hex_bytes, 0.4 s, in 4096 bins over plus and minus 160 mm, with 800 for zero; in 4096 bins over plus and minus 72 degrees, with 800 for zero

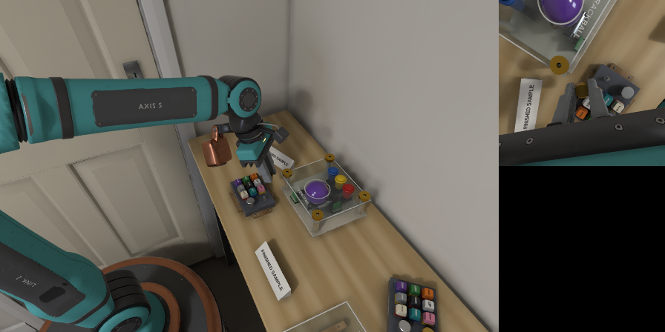R 11 559 532, 28 95 -11, -38 1 -92, 19. Camera 632, -5 70 71, 100 7 0

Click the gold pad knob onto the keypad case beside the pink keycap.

7F491E871800800800FFF
